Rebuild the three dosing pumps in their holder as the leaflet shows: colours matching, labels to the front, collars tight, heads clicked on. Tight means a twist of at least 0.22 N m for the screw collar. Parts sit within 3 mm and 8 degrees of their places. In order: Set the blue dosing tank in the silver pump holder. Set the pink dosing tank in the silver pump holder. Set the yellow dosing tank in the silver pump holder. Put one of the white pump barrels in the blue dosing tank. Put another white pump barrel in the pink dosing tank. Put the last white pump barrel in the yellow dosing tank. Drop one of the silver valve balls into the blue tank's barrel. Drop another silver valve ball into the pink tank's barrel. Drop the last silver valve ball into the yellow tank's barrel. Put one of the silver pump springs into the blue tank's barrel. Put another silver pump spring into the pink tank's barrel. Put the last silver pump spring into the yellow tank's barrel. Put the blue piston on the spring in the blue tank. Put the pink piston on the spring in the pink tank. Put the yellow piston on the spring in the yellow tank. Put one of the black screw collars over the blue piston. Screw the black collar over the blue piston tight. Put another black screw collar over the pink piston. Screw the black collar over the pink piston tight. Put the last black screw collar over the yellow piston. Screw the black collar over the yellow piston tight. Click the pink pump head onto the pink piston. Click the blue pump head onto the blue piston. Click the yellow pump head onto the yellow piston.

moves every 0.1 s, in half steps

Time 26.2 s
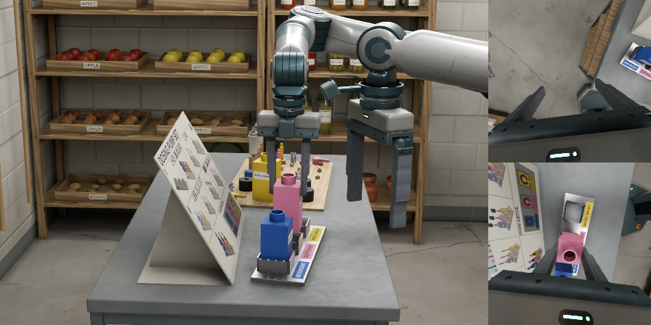C515 R528632670501600501598500480055e543553753 L558606566500600500463500593128e641551547

hold
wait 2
R500498503
hold
R499498504
R498498506
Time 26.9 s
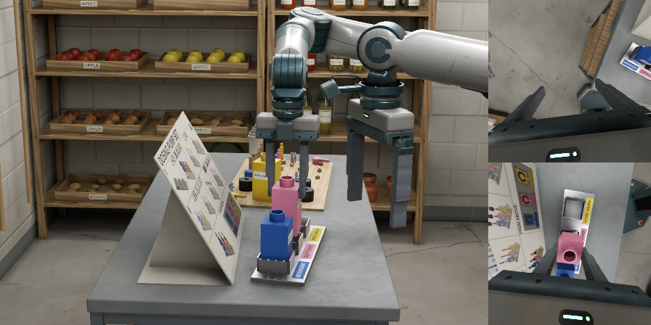C515 R527633669500600501598500478055e543553752 L558606566500600500463500593128e641551547

hold
hold
hold
R503506503
R503516503
R503524503
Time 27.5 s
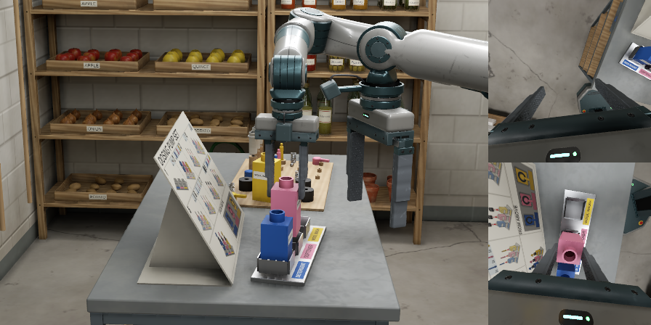C515 R527633669500600501598500478055e543554752 L558606566500600500463500593128e641551547

R502528501
R502534501499500502500
R502538501
R503534503
R502526501
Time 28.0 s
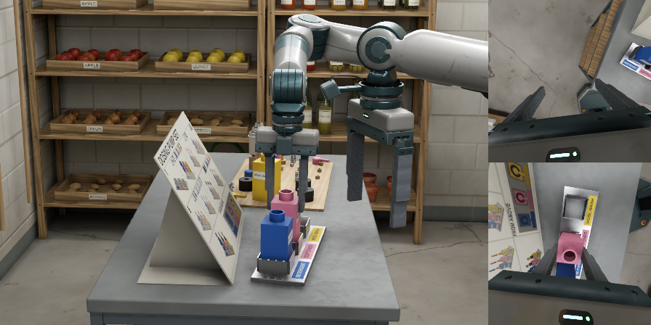C515 R527641669500600500598500478055e542558752 L558606566500600500463500593128e641551547

hold
hold
hold
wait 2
R500498503500500500518
hold
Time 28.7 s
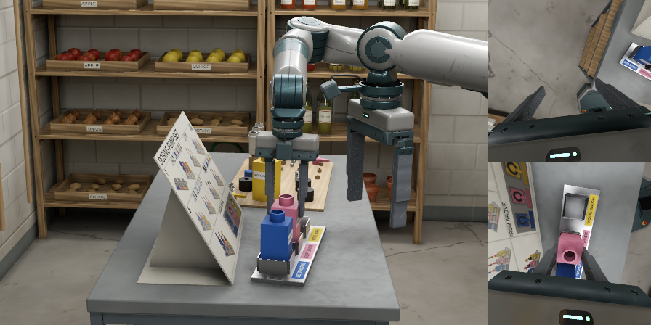C515 R527643669500600500598500478055e542559752 L558606566500600500463500593128e641551547

hold
hold
R503496503
R503482503
R502462504
R501432511e506464508
